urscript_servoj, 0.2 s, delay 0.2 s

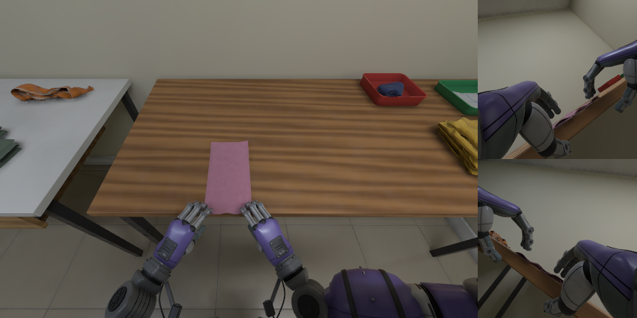R joints 48 46 -96 110 -91 -62 122, 358 -26 -5, 71 42 -56, 49 28 83, 50, tips 14 14 125, 21 79 126, 4 79 126, -13 80 122. L joints -11 8 -2 113 -50 30 53, 352 94 4, 71 -41 -57, -49 28 -82, 50, tips 15 -15 124, 21 -79 126, 4 -79 125, -13 -80 121. Torso joints 412. Base. Head 0 52. Camera 168 0 506, 62 0 -78, 0 -100 0
servoj([0.8454, 0.7944, -1.6814, 1.9169, -1.5846, -1.0745, 2.1262]) # right
rq_move(122) # right
set_thumb([0.014, 0.014, 0.125]) # right
set_index([0.021, 0.079, 0.126]) # right
set_middle([0.004, 0.079, 0.126]) # right
set_ring([-0.013, 0.080, 0.122]) # right
servoj([-0.1876, 0.1461, -0.0304, 1.9736, -0.8771, 0.5308, 0.9245]) # left
rq_move(123) # left
set_thumb([0.015, -0.015, 0.124]) # left
set_index([0.021, -0.079, 0.126]) # left
set_middle([0.004, -0.079, 0.125]) # left
set_ring([-0.013, -0.080, 0.121]) # left
set_torso([0.412])
set_base([0.000, 0.000, 0.0000])
set_head([-0.0005, 0.9021])

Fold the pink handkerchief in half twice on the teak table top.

servoj([0.8593, 0.7727, -1.6710, 1.8937, -1.5674, -1.0586, 2.1293]) # right
set_thumb([0.015, 0.015, 0.125]) # right
servoj([-0.1280, 0.1725, -0.0777, 1.9183, -0.8123, 0.4974, 0.8699]) # left
set_head([-0.0020, 0.9022])
